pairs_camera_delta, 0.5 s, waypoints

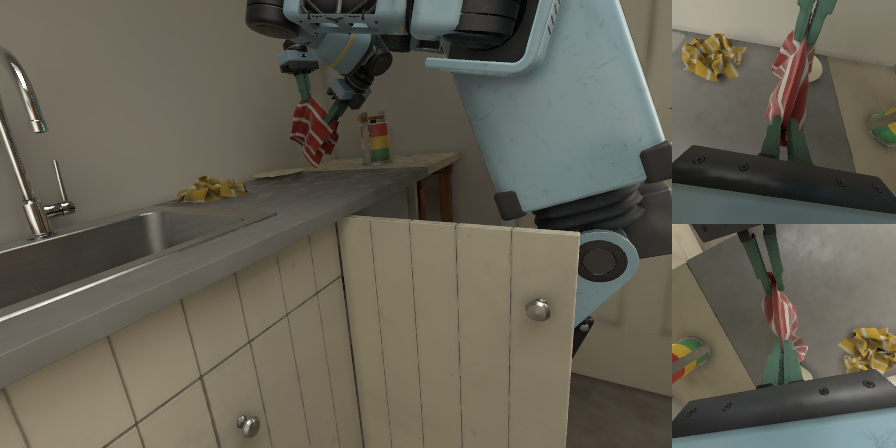R -87 -373 1027, 21 96 20, -67 28 -69, 3. L -12 -296 984, -50 52 69, 67 -27 69, 10. Base. Camera 1064, -12 -96 -26

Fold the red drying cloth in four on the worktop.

R: position x=+0 y=-1 z=+0 grip=-3 | L: position x=-3 y=+9 z=+7 rotation rx=+2.9 ry=-1.4 rz=+3.0 grip=-5 | base forward=+0 left=+0 turn_left=+0.0
